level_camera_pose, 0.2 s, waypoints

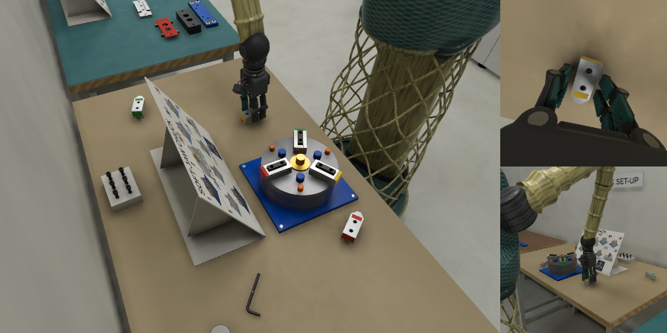R 18 792 920, 1 100 0, -51 0 86, 50. Base. Camera 832, 1 76 65, 100 -1 0
R504698480501600500449500586050 B500500500

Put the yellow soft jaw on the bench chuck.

R504700480500600500449500586050
